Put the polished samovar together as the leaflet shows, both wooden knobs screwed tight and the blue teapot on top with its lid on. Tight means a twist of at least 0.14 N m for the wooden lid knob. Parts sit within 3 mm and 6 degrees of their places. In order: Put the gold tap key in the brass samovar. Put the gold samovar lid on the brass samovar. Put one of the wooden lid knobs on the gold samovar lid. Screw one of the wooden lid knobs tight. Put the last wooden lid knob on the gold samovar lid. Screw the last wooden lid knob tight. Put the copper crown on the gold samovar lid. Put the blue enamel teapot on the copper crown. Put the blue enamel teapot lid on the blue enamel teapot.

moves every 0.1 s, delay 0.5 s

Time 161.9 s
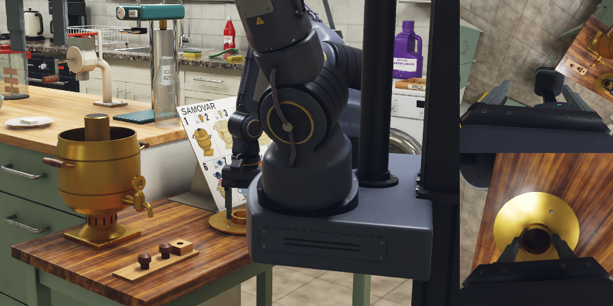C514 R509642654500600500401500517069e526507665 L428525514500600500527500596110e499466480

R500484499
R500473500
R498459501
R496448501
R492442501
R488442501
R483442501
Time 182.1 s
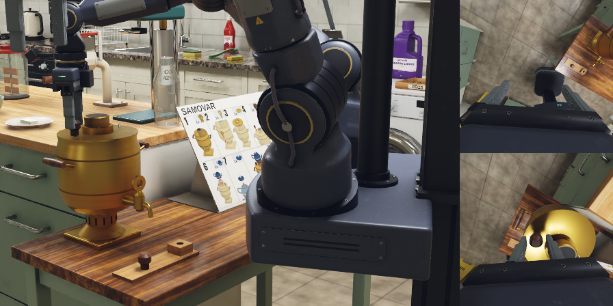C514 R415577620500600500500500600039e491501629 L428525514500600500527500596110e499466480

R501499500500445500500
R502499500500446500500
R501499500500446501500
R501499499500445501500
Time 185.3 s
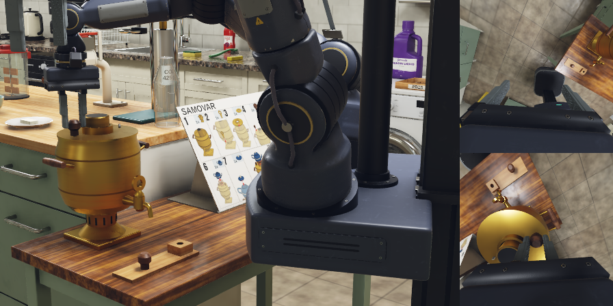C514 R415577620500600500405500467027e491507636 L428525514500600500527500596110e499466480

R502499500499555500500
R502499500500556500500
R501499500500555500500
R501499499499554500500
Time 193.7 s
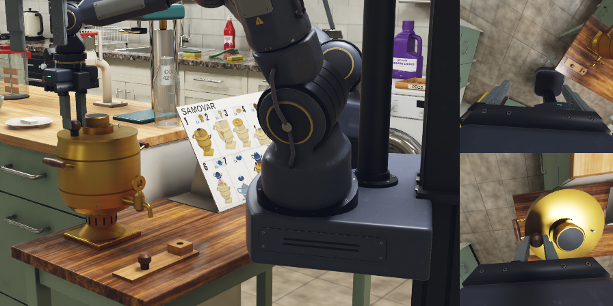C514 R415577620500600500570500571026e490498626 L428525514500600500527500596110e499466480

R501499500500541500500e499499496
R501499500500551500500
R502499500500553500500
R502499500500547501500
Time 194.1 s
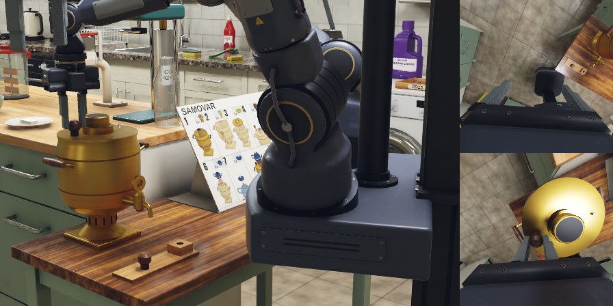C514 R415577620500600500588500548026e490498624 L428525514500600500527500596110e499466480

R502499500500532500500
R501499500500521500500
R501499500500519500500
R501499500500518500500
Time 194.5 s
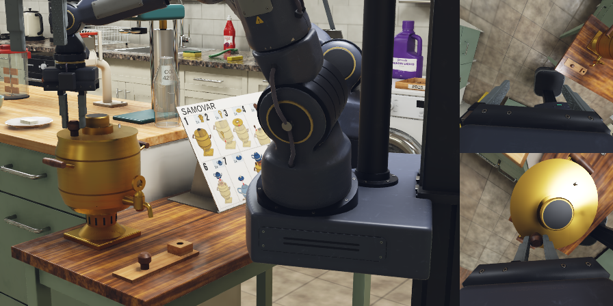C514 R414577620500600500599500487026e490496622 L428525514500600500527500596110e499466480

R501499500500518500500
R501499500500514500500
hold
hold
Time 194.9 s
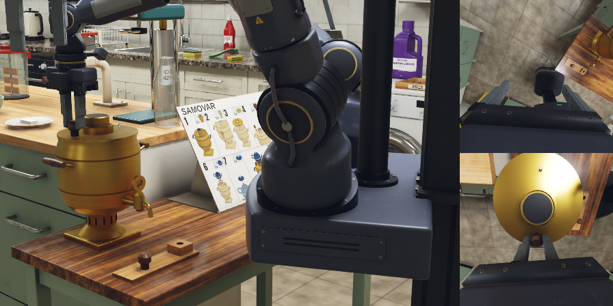C514 R415577620500600500583500444026e490495619 L428525514500600500527500596110e499466480

R501499500500500500513
hold
hold
hold
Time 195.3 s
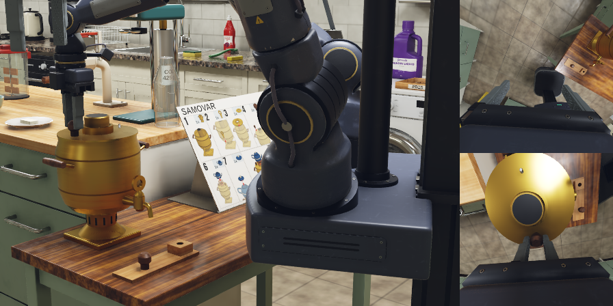C514 R415577620500600500568500426026e489495617 L428525514500600500527500596110e499466480

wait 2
R502500500500496500500
R502499500500477500500
R501499500500457501500
R501499500500448501500e501506513
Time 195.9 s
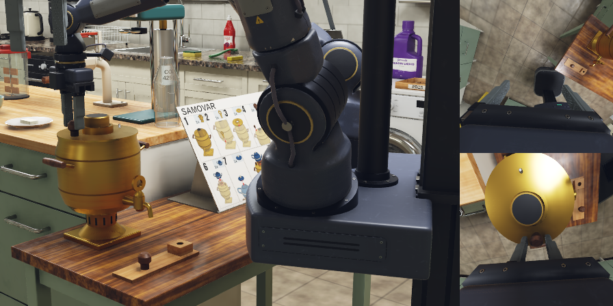C514 R414577620500600500568500426040e489495617 L428525514500600500527500596110e499466480

R501499500500445500500
R501499500500445500500
R501500500500446500500
R502500500500445500500
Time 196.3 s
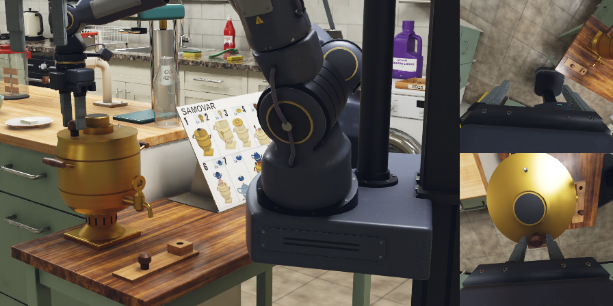C514 R415577620501600500578500437039e489495618 L428525514500600500527500596110e499466480

R501499500500445500500
R501499500500446500500
R501499500500446500500e499508510
R502500500500444500500
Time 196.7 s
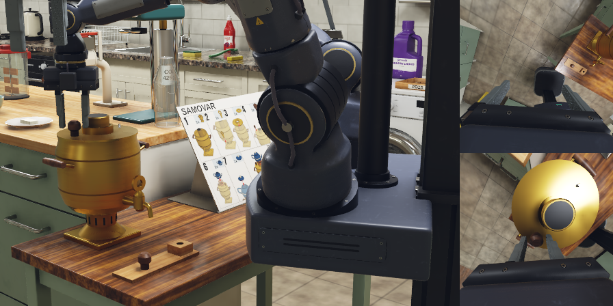C514 R414577620500600500599500512039e490497622 L428525514500600500527500596110e499466480

R501500500500445500500
R501500499500445500500
R501499500500446500500
R502499500501445500500e500508508
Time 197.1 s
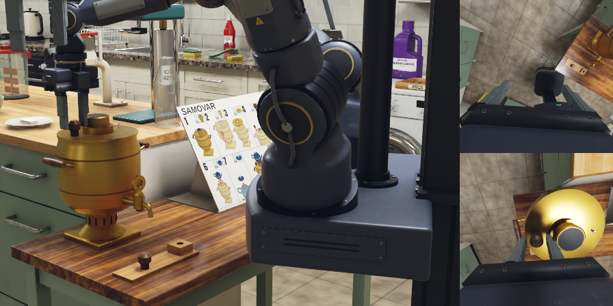C514 R414577620500600500559500581039e491499626 L428525514500600500527500596110e499466480

R501499500500446501500
R501499500500446500500
R501499500500445500500
R501500499500445500500
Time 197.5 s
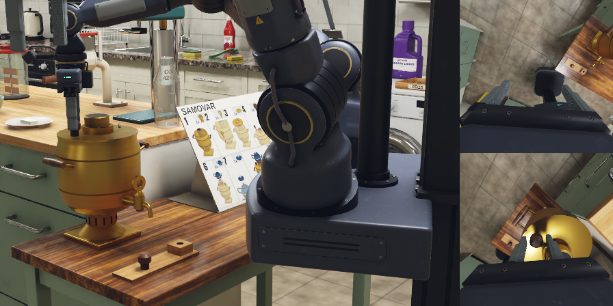C514 R415577620500600500469501595039e491502631 L428525514500600500527500596110e499466480

R501500500500446500500
R501499500500446501500e500509507
R502499500500445501500
R502500500500444500500
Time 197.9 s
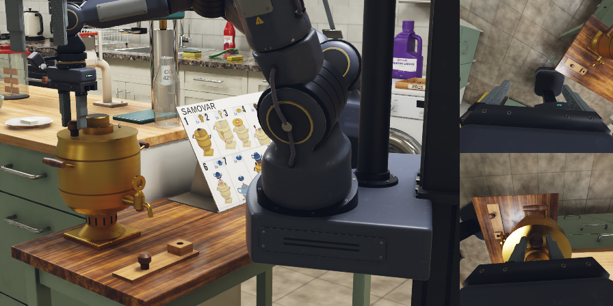C514 R415577620500600500415500552039e491504633 L428525514500600500527500596110e499466480

R501499499500449500500
R501499500500468500500
hold
hold
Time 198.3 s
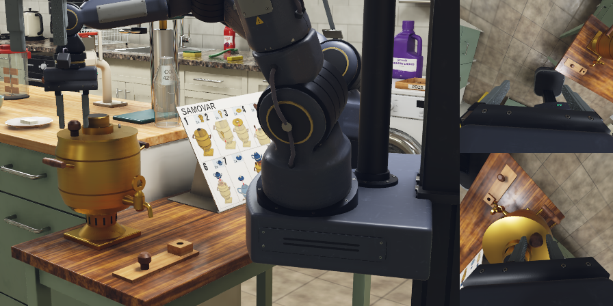C514 R414577620500600500404500473039e491507636 L428525514500600500527500596110e499466480

hold
R501499500500500501461
hold
R501499500500500500500
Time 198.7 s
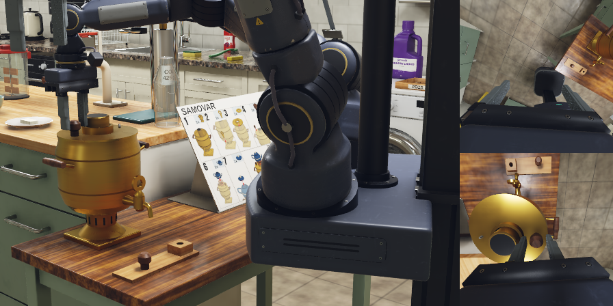C514 R415577620500600500443500418039e491509637 L428525514500600500527500596110e499466480

hold
hold
hold
R501500500500512500500
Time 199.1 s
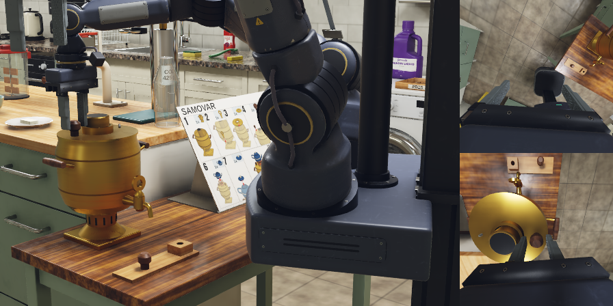C514 R415577620500600500444500417039e491509637 L428525514500600500527500596110e499466480

R501500500500534500500e498499498
R501500500500549500500
R501500500500555500500
R501500500500555500500
R501500500500555500500
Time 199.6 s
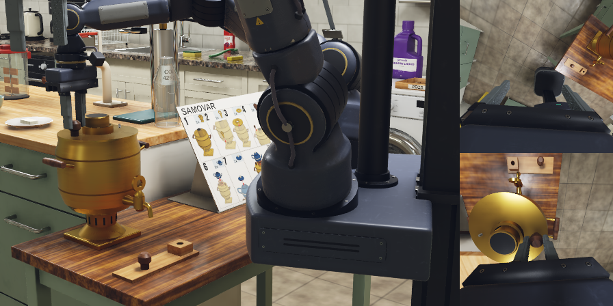C514 R415577620500600500444500417027e491509637 L428525514500600500527500596110e499466480

R501500500500554500500e498498495
R501500500500554500500
R501500500500555500500
R501500500500556500500
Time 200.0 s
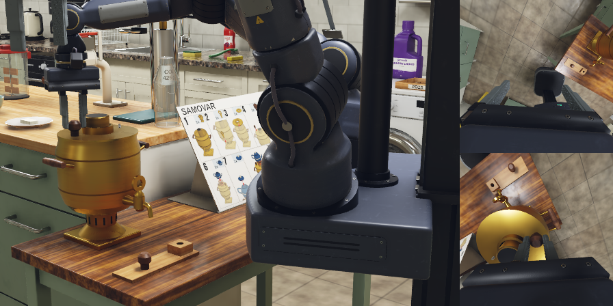C514 R415577620500600500406500467027e491507636 L428525514500600500527500596110e499466480

R501500499500554500500
R501500499499554500500
R501500499499554500500
R501500499500554500500e499498495
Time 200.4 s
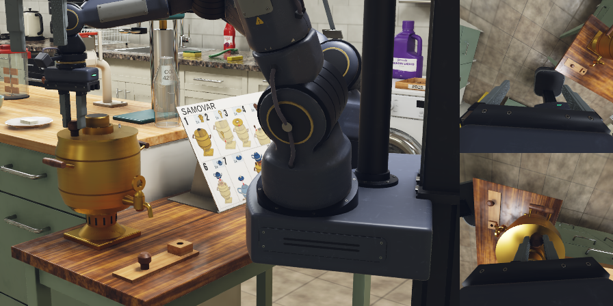C514 R415577620500600500411500546027e491504634 L428525514500600500527500596110e499466480

R501500499500554500500
R502500500499554500500
R502500500500555500500
R501500500500555500500
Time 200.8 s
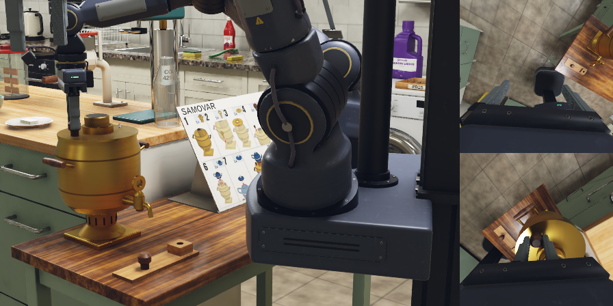C514 R415577620500600500475500597027e491501630 L428525514500600500527500596110e499466480

R501500499500555500500
R501500499500555500500
R501500499500554501500
R501500500500554500500e499498493
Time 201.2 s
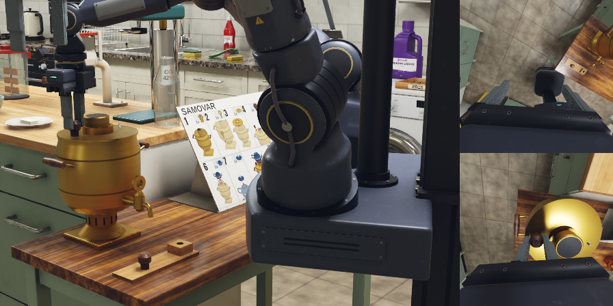C514 R415577620500600500553500585027e490499627 L428525514500600500527500596110e499466480

R501500500500554500500
R501500500500555501500
R501500500500542500500
R501500500500520500500
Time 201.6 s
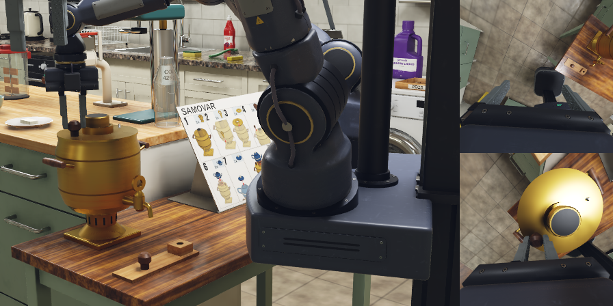C514 R415577620500600500598500517027e490497622 L428525514500600500527500596110e499466480

hold
hold
R501500500500500500512
hold
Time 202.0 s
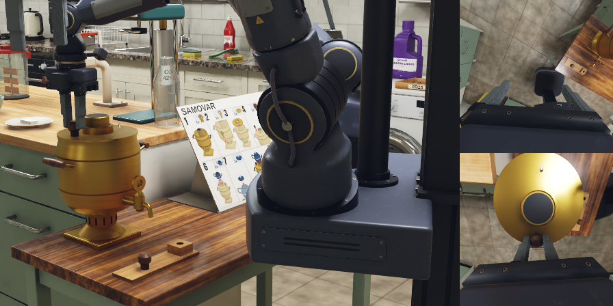C514 R415577620500600500580500440027e490495619 L428525514500600500527500596110e499466480

hold
hold
R501499500500496501500
R501499500500477501500
R501499500500457500500
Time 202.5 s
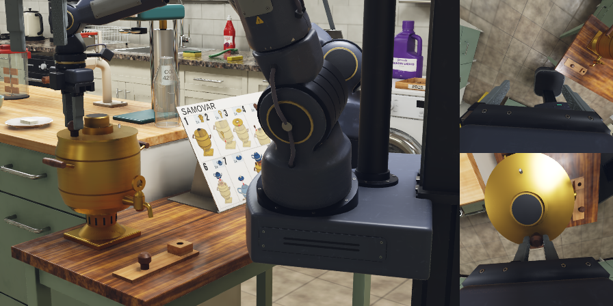C514 R415577620500600500568500426027e489495617 L428525514500600500527500596110e499466480

R502499500500447500500
R501499500500446500500
R501499500500444500500e500508512
R501499500500446500500
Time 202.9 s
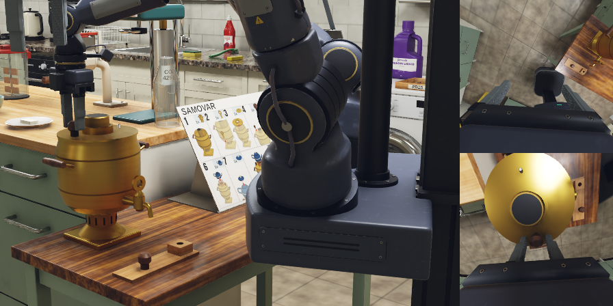C514 R414578620500600500569500428039e489495617 L428525514500600500527500596110e499466480

R502499501500445500500
R501499500500445500500
R501500500500446500500
R501500500500445500500
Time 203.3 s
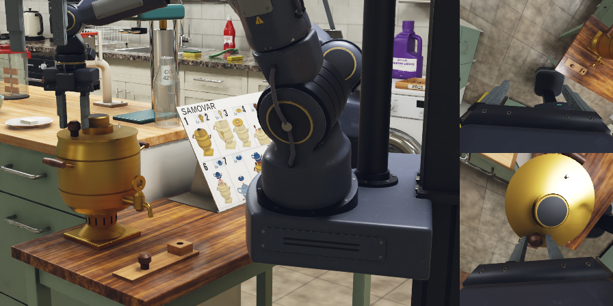C514 R415578620500600500600500492039e490496621 L428525514500600500527500596110e499466480

R502500500500446500500e500508510
R501499499500445500500
R501499500500445500500
R501499500500444500500
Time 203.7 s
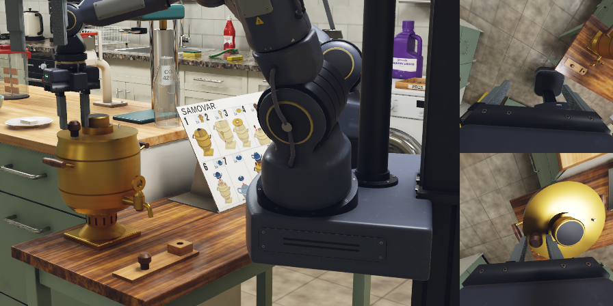C514 R415577620500600500574500568039e490498626 L428525514500600500527500596110e499466480

R501499500500446501500
R501499500500446501500
R502500500500445500500e499510508
R501500499501446500500
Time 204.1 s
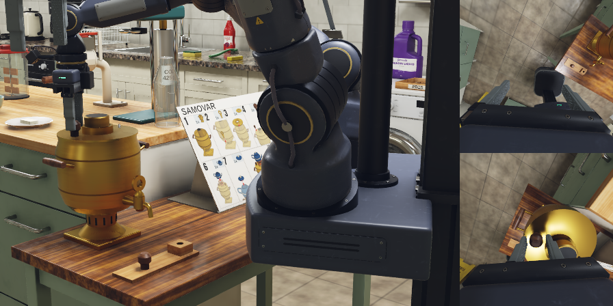C514 R415578620500600500501500600039e491501629 L428525514500600500527500596110e499466480

R501500500500445500500
R501499500500446500500
R501499500500446500500
R501499500500445500500e500510507
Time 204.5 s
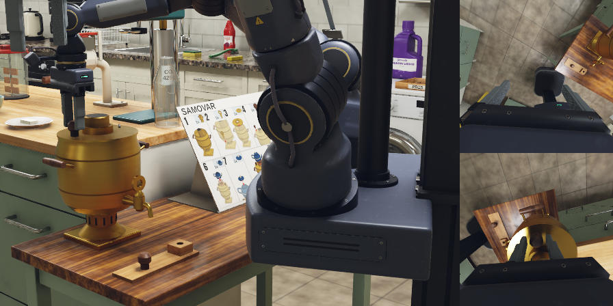C514 R415577620500600500426500568039e491503632 L428525514500600500527500596110e499466480

R501499500500445501500
R502500500500450500500
R501499500500467500500
hold
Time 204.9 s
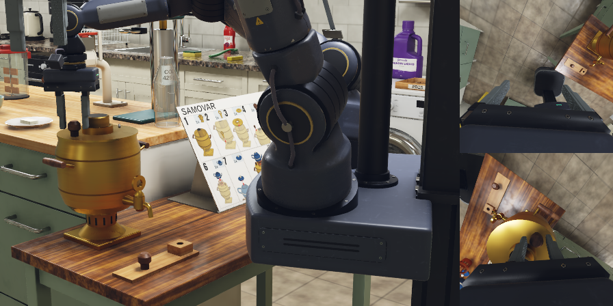C514 R415578620500600500400500492039e491506635 L428525514500600500527500596110e499466480

R501499499
hold
R501499500500500500461
R501499500
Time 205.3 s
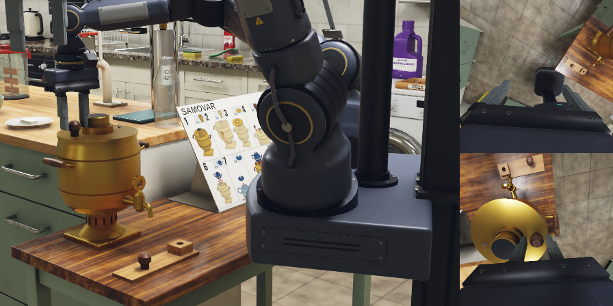C514 R415578620500600500436500423039e491509638 L428525514500600500527500596110e499466480

hold
hold
hold
hold
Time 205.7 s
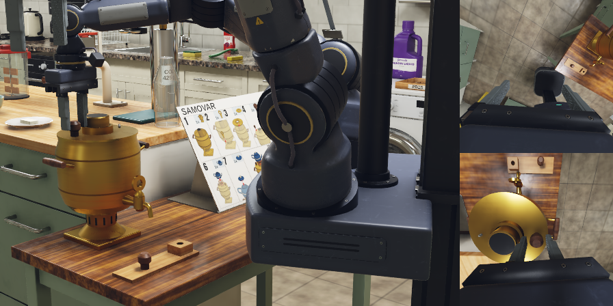C514 R415577620500600500445500417039e491510638 L428525514500600500527500596110e499466480

R501499500500504500500
R501499500500521500500
R501499500500540501500
R502500500500549500500
R502500500500550500500e499497496
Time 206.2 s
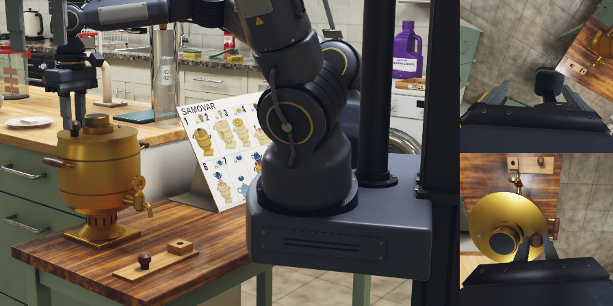C514 R415577620500600500445500417027e490510638 L428525514500600500527500596110e499466480

R502500499500551500500
R501500499500549500500
R501500499500550500500
R501500499500551500500
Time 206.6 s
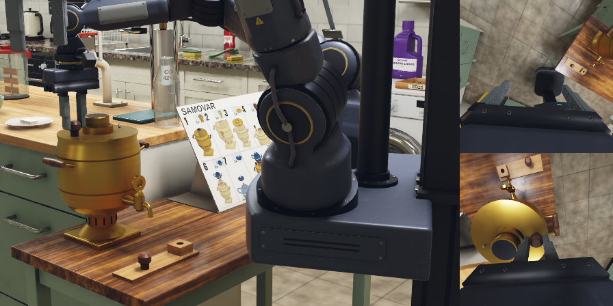C514 R415577620500600500421500438027e491508637 L428525514500600500527500596110e499466480

R501500499500550500500e499497496
R502500499500551500500
R502500499500550500500
R502500499500551500500
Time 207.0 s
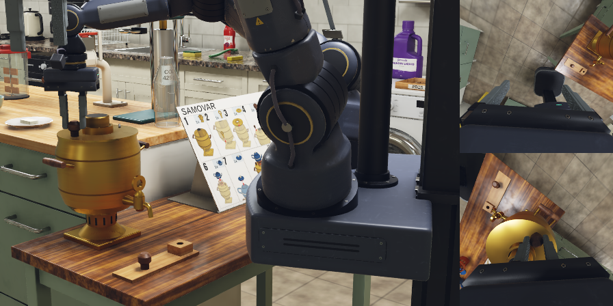C514 R415578620500600500400500508027e491506635 L428525514500600500527500596110e499466480

R501500499500551500500
R501500499500551500500
R502500499500551500500
R502500499500550500500e499498495
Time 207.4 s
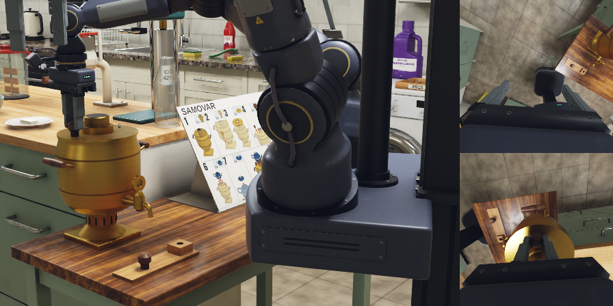C514 R415578620500600500433500575027e491503632 L428525514500600500527500596110e499466480

R502500499500551500500
R502500499500550500500
R502500499500550500500
R502500499500551500500
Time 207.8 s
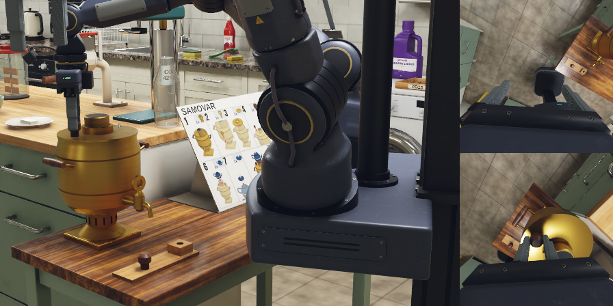C514 R415578620500600500513500599027e490500628 L428525514500600500527500596110e499466480

R502500499500550500500
R502500498500550500500
R502500498500543500500
R502500498500536500500
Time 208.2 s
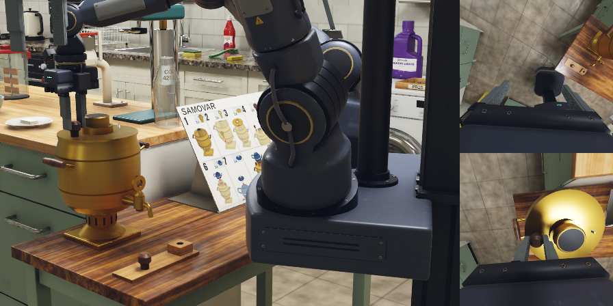C514 R415578620500600500571500570027e490499626 L428525514500600500527500596110e499466480

R502500499500529500500
R501500499500525500500e499502499
R501500499500521500500
R501500499499517501500
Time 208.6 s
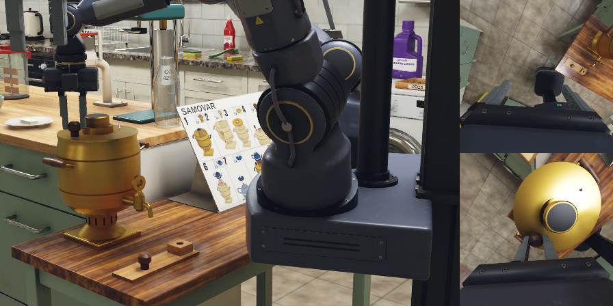C514 R415578620500600500600500503027e490496622 L428525514500600500527500596110e499466480

R502500499499514501500
R502500499500512500500
hold
R502500499500503500500
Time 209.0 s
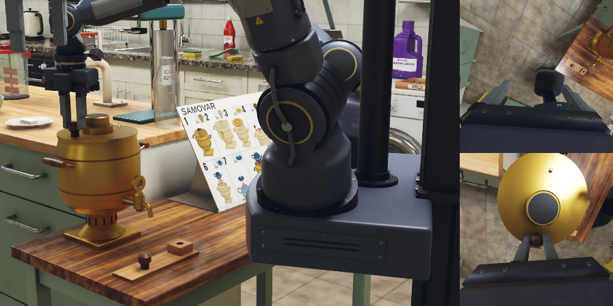C514 R415578620501600500590500457027e490496619 L428525514500600500527500596110e499466480

hold
hold
R502500499500500499518
hold
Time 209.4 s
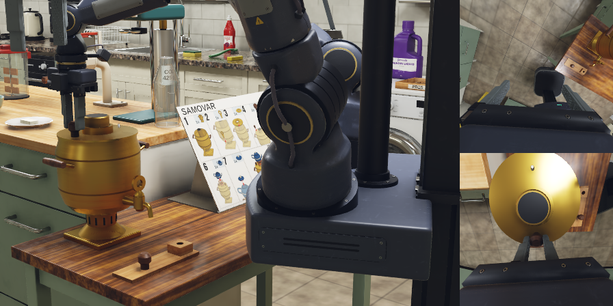C514 R415578619500600500579500438027e490495619 L428525514500600500527500596110e499466480

hold
hold
hold
R501499500
